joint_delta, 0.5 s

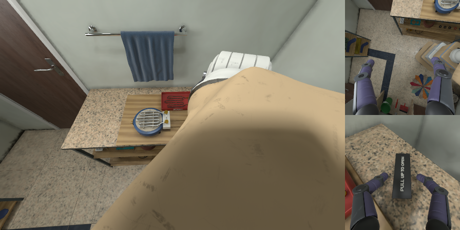R joints -6 5 50 60 35 -23 122, 70 -701 56, -19 -74 -64, -97 24 0, 65, tips 0 -41 146, 0 40 147. L joints 16 136 27 143 -43 37 -139, 300 276 591, 38 -20 -90, -71 -69 -15, 126, tips 0 75 146, 0 -74 147. Torso joints 707. Base. Head -63 55. Camera 69 -64 787, 25 -51 -82, -89 -46 1

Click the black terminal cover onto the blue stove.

R543572520316448592553499t500499500i500500500 L500500500500500500500500 B500500500 E501500
